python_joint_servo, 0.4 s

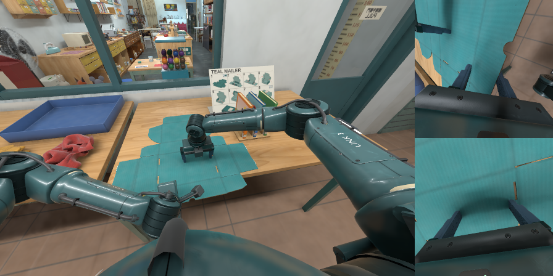R joints 85 19 -103 84 76 -71 69, 521 -55 16, 19 0 -98, 1 -100 0, 106. L joints 77 22 -111 130 30 -95 27, 358 53 24, 60 1 -80, -80 -3 -60, 54. Torso joints 336. Base. Head -11 41. Camera 110 -17 492, 74 -15 -66, -20 -98 0
right.servo_j([1.481, 0.331, -1.799, 1.464, 1.333, -1.234, 1.198])
right.gripper.move(0.106)
left.servo_j([1.345, 0.380, -1.946, 2.277, 0.528, -1.656, 0.479])
left.gripper.move(0.054)
torso.move(0.336)
base.move(0.000, 0.000, 0.000)
head.move(-0.199, 0.719)

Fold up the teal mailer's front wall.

right.servo_j([1.465, 0.330, -1.807, 1.454, 1.324, -1.214, 1.192])
left.servo_j([1.476, 0.502, -1.719, 2.164, 1.007, -1.469, 0.172])
left.gripper.move(0.045)
head.move(-0.198, 0.719)
